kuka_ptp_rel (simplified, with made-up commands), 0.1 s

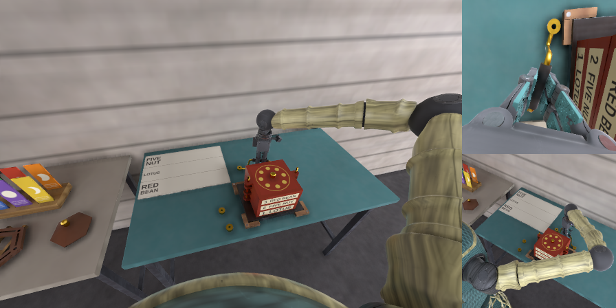R joints 107 49 59 103 97 70 -22, 744 -275 84, 0 0 -100, -95 30 0, 16. Torso joints 618. Base. Head -10 41. Camera 134 -16 694, 74 -13 -66, -17 -98 0

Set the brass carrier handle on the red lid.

PTP_REL {A1 1.26, A2 0.18, A3 0.37, A4 0.29, A5 0.97, A6 1.18, A7 -1.15}
GRIP(0.0)
